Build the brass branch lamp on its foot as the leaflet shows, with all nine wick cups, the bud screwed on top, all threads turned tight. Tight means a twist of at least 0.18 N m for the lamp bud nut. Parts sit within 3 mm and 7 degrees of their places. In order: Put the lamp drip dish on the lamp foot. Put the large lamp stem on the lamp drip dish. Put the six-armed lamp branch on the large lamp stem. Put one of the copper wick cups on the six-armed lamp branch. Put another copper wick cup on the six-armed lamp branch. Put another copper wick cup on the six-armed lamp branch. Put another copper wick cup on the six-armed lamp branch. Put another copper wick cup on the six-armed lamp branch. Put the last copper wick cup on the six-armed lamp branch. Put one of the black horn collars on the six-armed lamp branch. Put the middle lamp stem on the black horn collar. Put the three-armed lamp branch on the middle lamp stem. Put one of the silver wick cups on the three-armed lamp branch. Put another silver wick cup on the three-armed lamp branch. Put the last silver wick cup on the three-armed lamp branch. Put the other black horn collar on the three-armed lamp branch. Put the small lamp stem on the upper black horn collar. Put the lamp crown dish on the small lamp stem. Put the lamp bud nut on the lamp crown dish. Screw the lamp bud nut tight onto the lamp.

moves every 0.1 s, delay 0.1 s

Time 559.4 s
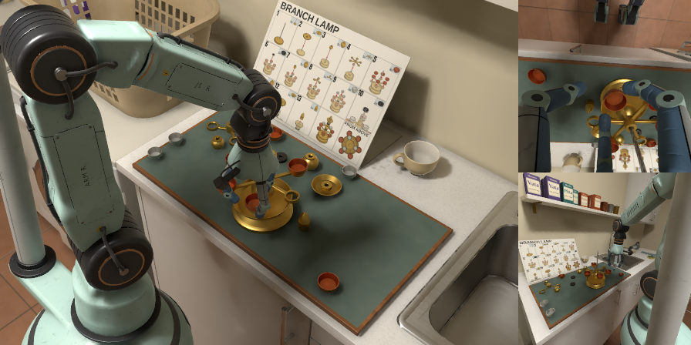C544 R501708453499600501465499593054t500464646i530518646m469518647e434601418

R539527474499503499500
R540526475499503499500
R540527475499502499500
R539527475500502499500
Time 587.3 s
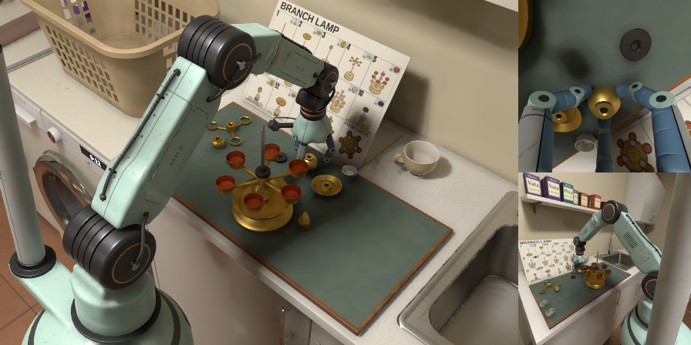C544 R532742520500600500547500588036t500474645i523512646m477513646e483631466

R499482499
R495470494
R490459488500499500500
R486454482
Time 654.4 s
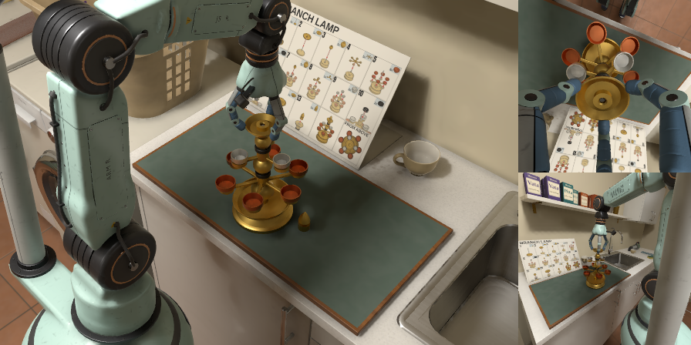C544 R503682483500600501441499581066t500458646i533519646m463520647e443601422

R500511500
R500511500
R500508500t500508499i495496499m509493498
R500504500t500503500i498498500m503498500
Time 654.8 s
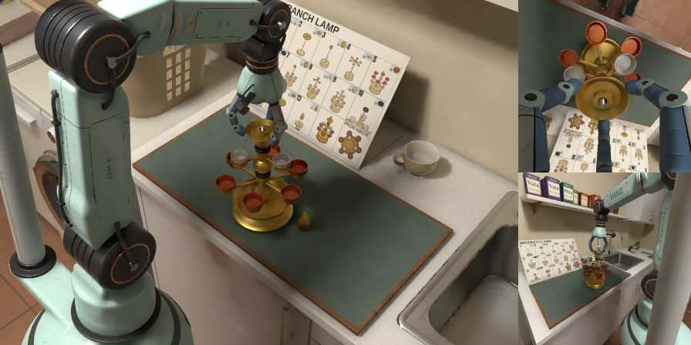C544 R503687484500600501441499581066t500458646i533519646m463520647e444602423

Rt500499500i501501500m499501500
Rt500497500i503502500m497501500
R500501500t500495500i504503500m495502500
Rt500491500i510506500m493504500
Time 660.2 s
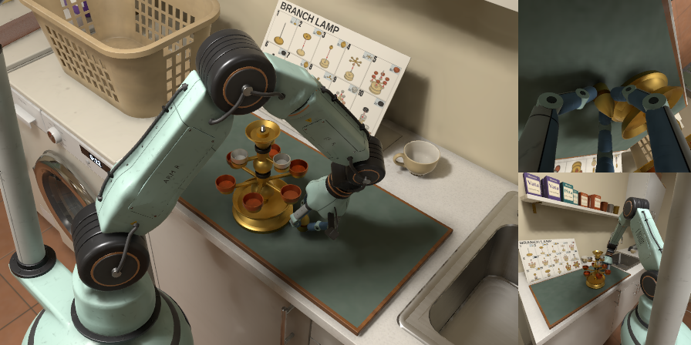C544 R527741470461590521421456542022t500480646i516508645m483511646e491623439

hold
Rm505495497
R501499499
R504493498
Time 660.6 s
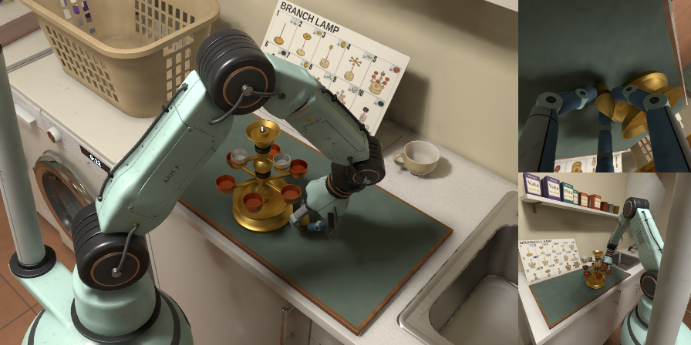C544 R527741470461590521421456542023t500480646i516509645m483511646e491623439

R508486496500499500500
R518483490500497499500m504497498
R528480485500495498500
R528475482500492497500t500504498i496498498m506496497
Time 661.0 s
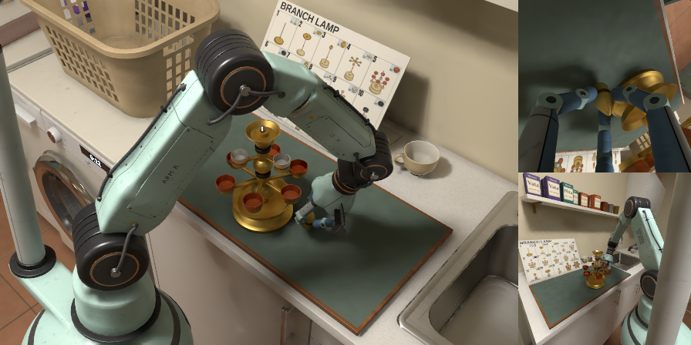C544 R532735466462590519419457540022t500480646i516509645m483510646e492622437

R518470484500490497500t500505498i495498498m507496497
R500463491500490497500t500506497i494497497m508495496
R483458499500490497500
R473457503500490497500t500506498
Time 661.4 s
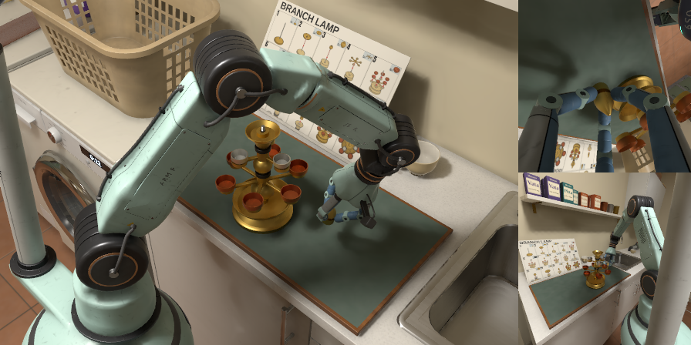C544 R538723461463592515413461530022t500480645i516509645m483509645e489619435

R471458504500490497500
R472458504499490498500
R471458505499490498500
R471459504500490498500
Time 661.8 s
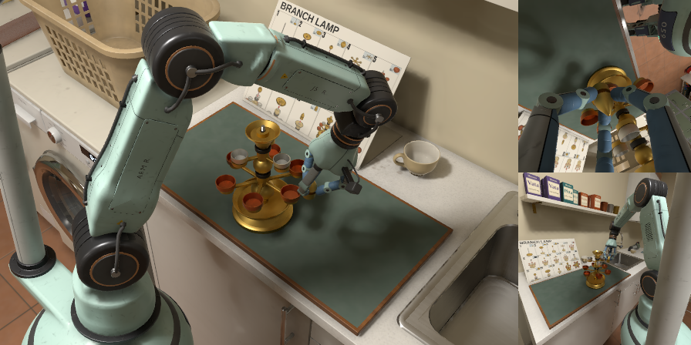C544 R525702462467594508407466515021t500481646i516508645m483509645e467608432

R471459504500490499500
R472459505499490499500
R473459506499489499500
R473460511499489499500
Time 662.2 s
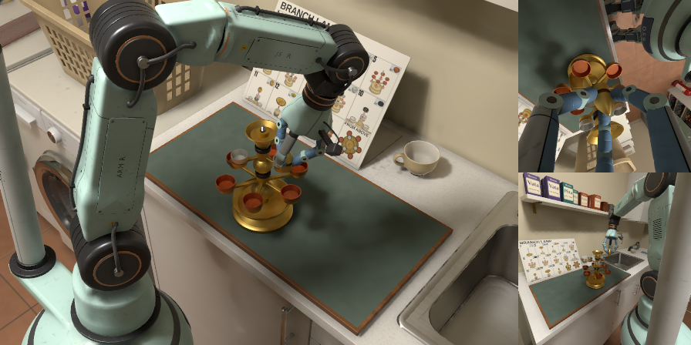C544 R513686464469595503405469502021t500481646i516508645m483509645e456604428

R475463519499490500500
R483474530499490500500
R492486537500491500500
R498496534500493500500
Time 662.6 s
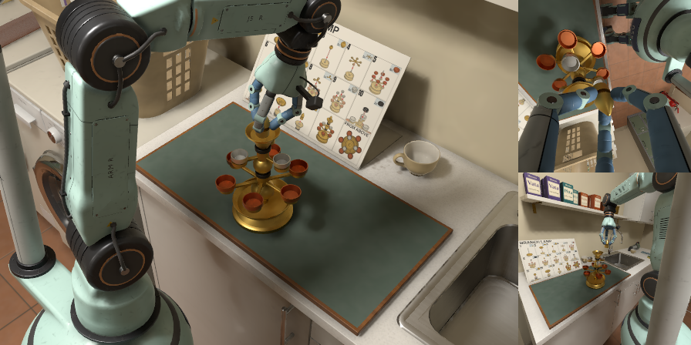C544 R503670472471596497405471487021t500481646i516508645m483509645e449603427

R501501525500495500500
R501501512
R500500504
R500500500
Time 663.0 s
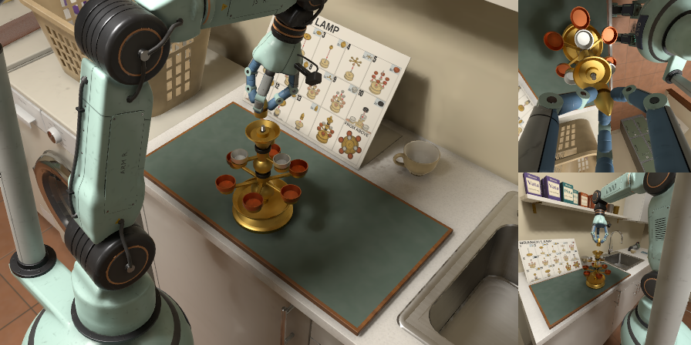C544 R503670483471596494406471480021t500481646i516508645m483509645e454604431

hold
hold
Rt500506497i495498498m508496496
R500502500
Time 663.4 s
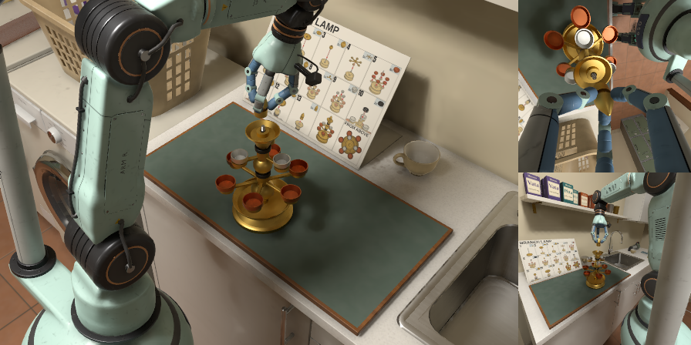C544 R503670483471596494406471480021t500481646i516508645m483509645e454604431

R500507500500500499500
R501511500
R501513500500500498500
R500513500
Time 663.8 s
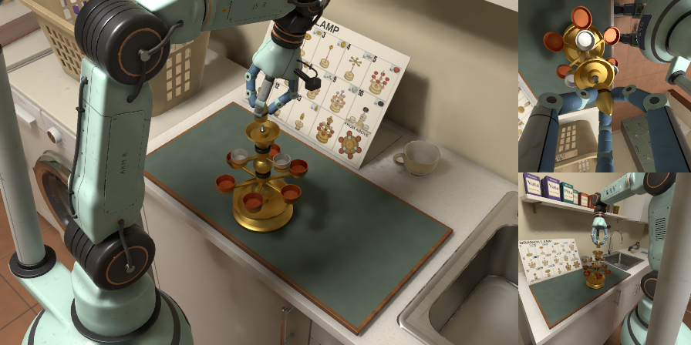C544 R503674483473596494406472480021t500481645i516509645m484510645e454604431

R499509500
R500506500
R500505500
R501505500
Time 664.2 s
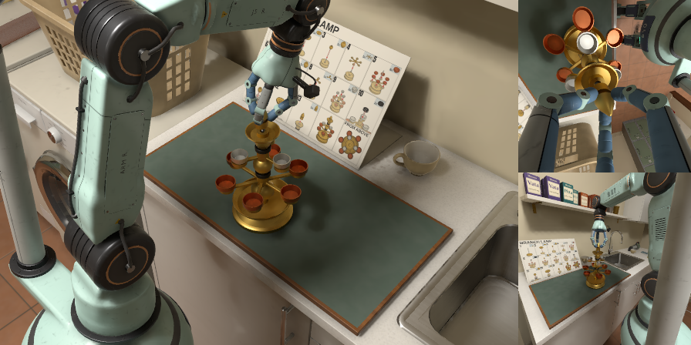C544 R503677483473596494406473480021t500482645i516509645m484511645e454604432

R501506500
R500506500t500504499i495496498m508493496
hold
R500505499
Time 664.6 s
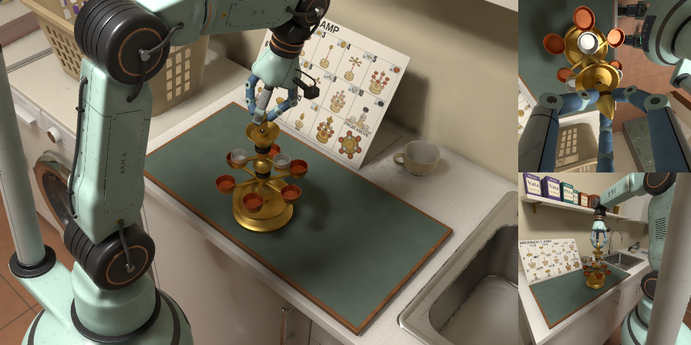C544 R503678484474596494406473480021t500483644i515510645m483512645e454604432

hold
hold
R500502499
R500499499
R501497499501500502500
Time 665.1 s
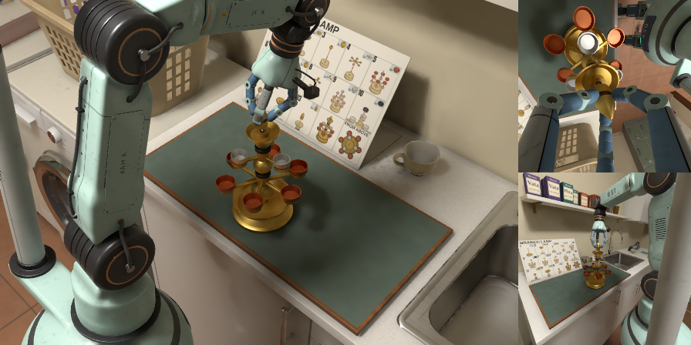C544 R503678483474596494406473480021t500483644i516509645m483511645e453604431

R502496499503500504500
R503495499504500505500
R503496499503500505500
R502498500502500503500i493498498m508495496
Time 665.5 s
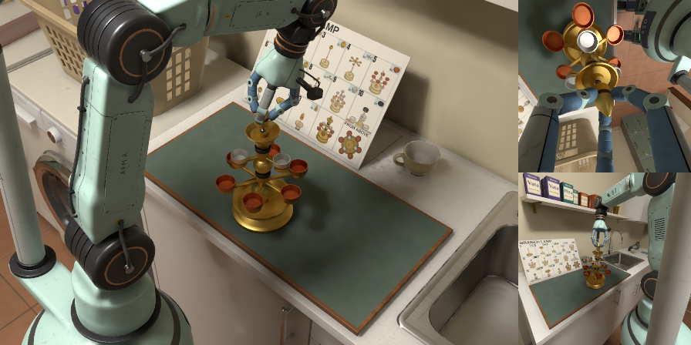C544 R504676483469595498407469479021t500481645i516508645m484510645e455604432

hold
hold
R499501500498500497500
R499502500497500493500
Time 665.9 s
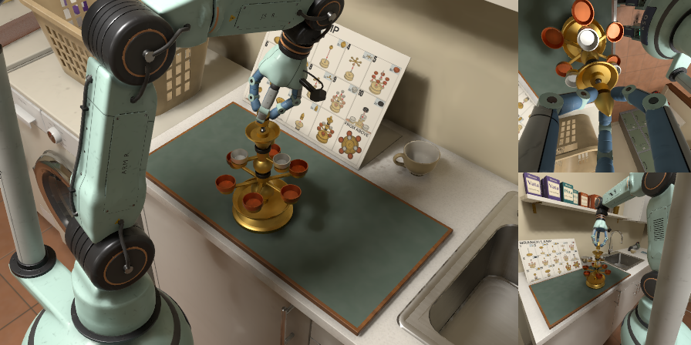C544 R504676483466594500408467478021t500481645i516509646m484510645e456605432

R498503500498500495500
R499504499
R501504499
R501504500
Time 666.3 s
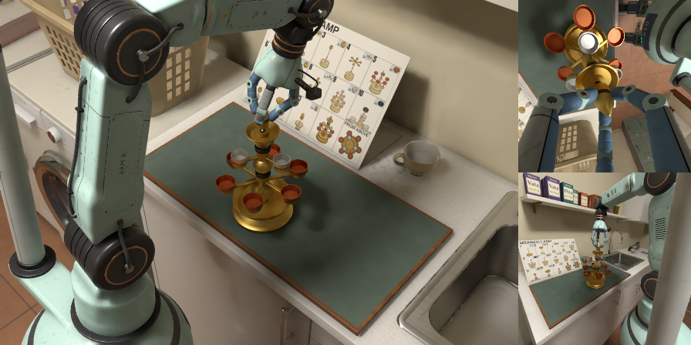C544 R504677483472596497406472479021t500481645i516509646m484510645e454604431

R500504500
R499503500
R500502500
R500501500
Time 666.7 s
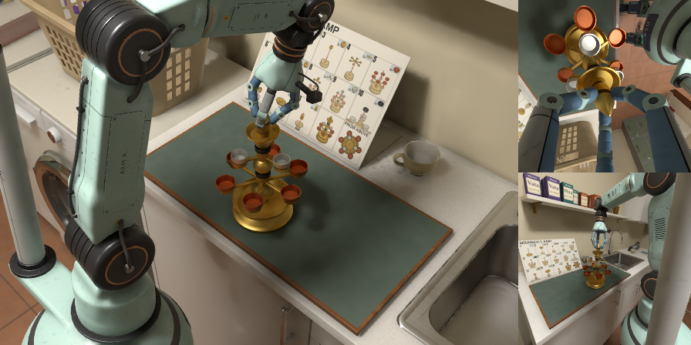C544 R504679483472596497406472479021t500481645i516509646m484510645e454604431

hold
hold
Rt500504498i495499497m506496497
Rt500501499i498500499m502499499
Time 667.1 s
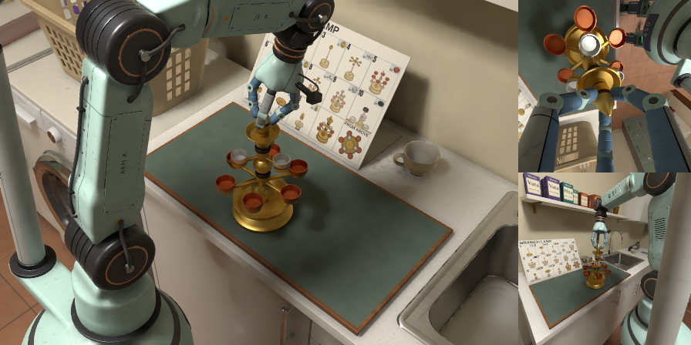C544 R504679483472596497406472479021t500481645i516509646m484510645e454604431

Rt500499500i501501500m499501500
Rt500497500i503502500m497502500
Rt500496500i504502500m496502500
hold
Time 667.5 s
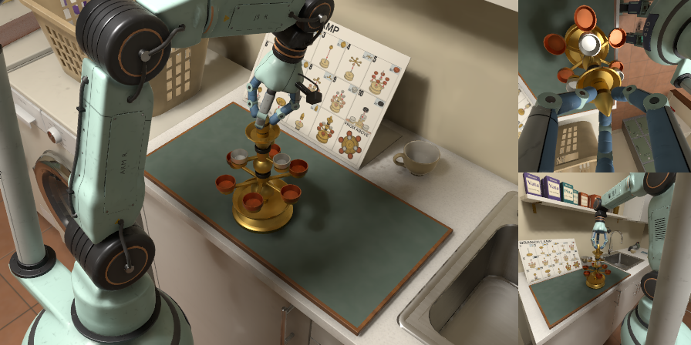C544 R504679483472596497406472479026t500479646i517510645m482511645e454604431

Rt500497500i504502500
Rt500497501i504502501m498501501
R500501500500500499500i503502501m498501501
R499502500500500494500t500498501
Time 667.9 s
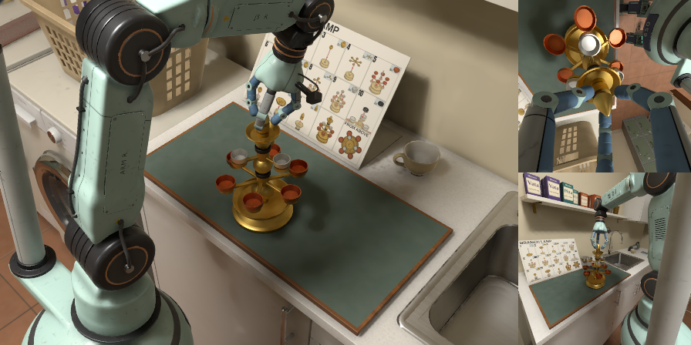C544 R504679483472596497406472479033t500475646i521512646m479513645e454604431

R498504500501500490500
R497504500502500488500
R498504500502500488500m499500500
R498505500502500488500
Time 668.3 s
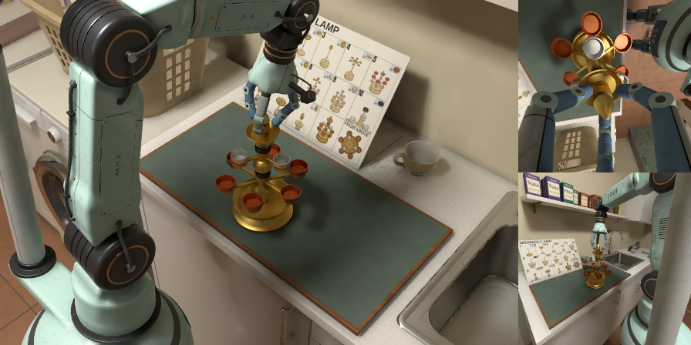C544 R503681483485599498403485479036t500474646i523513646m478513646e449603428

R498505500502497488500
R498503500502480493500
R499500500501465498500
R501500500500474499500
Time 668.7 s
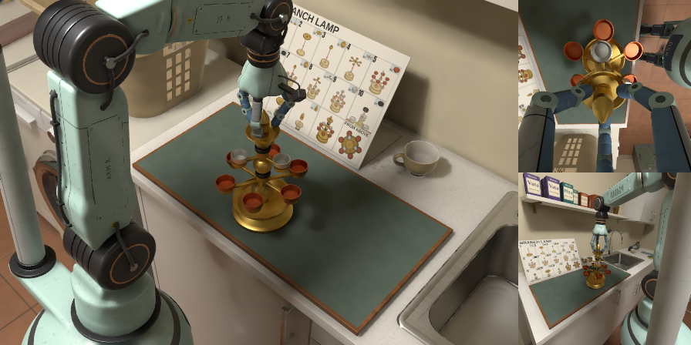C544 R503682483500600501406500466037t500474646i523513646m477513646e443601422

R501500500500491500500
hold
Rt500506500i495497500m504497500
Rt500512500i490494500m510494500
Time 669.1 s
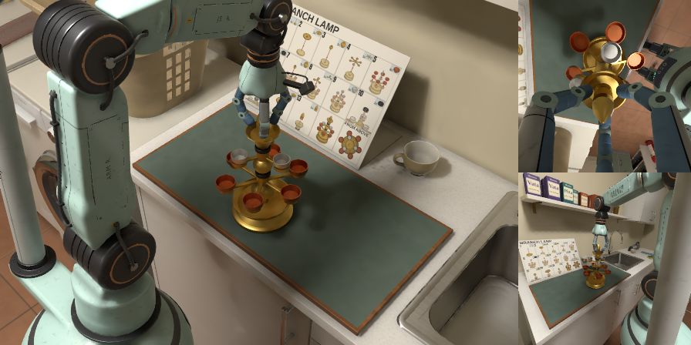C544 R503682483500600500416500445037t500474646i523513646m477513646e443601422

Ri490494500
Rt500501499i499500499m501500499
Rt500502497i497499497m502499497
Rt500506496i493496495m506496495
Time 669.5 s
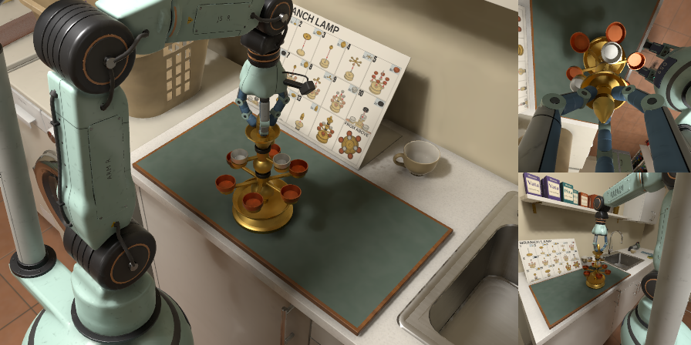C544 R503682483500600500416500446023t500480648i517509647m483510647e443601422

Rt500508496i492495495m507495496
Rt500509497m508496497
Ri493495497
Rm507496497
hold
R499500500500504500500
R500500500500522500500
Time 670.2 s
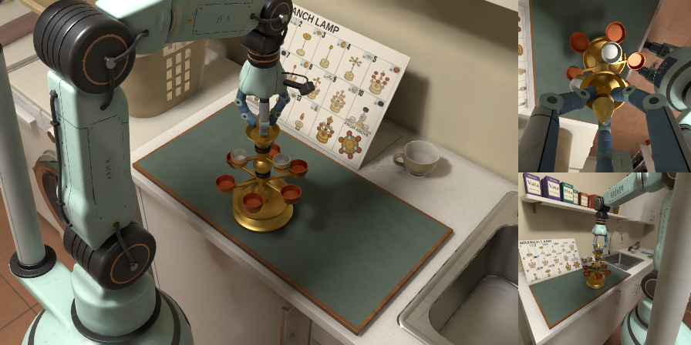C544 R503683483500600500416500446022t500480646i516509645m484509645e443601423

R500501500500541500500
R500501500499550500500
R500501500499551500500
R501502500500552500500
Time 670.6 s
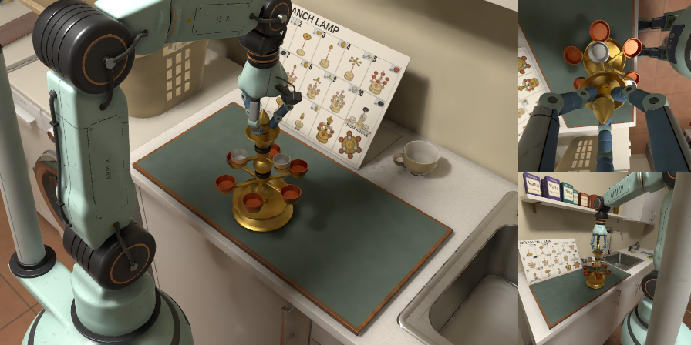C544 R503683483500600500400500494022t500480646i516509646m484510645e443601423

R501501500500552500500m506494497
R500501500500552501500
R500501500500552501500
R501501499499552500500
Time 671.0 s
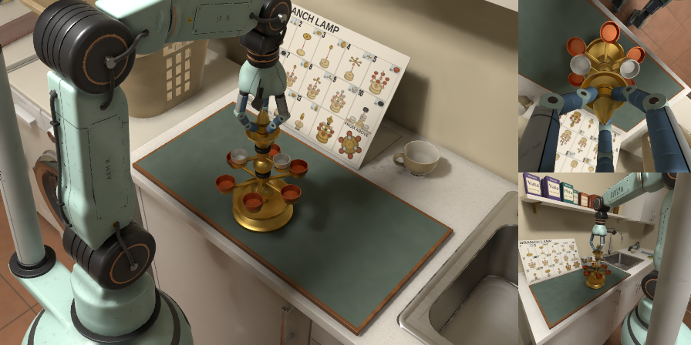C544 R503683484500600500426500567022t500481646i516509646m484510645e443602423

R500501499499552500500
R500501499500552500500i492494496m506493497
R500501499500552500500
R500501499500553501500
